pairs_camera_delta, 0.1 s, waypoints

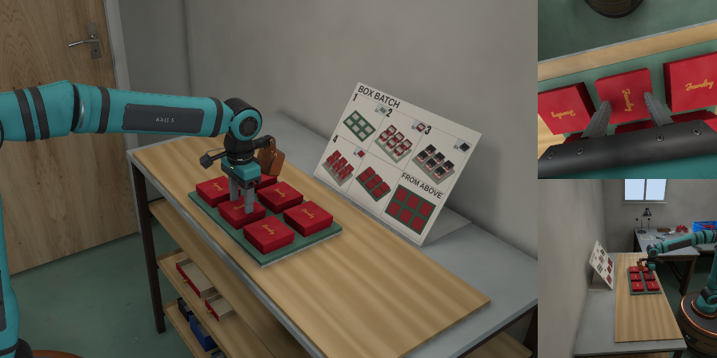R -68 57 1306, 0 86 51, -57 -42 71, 58. Camera 780, 0 -86 -50

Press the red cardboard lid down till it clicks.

position x=+0 y=-6 z=-4 rotation rx=-0.2 ry=+0.5 rz=-0.6
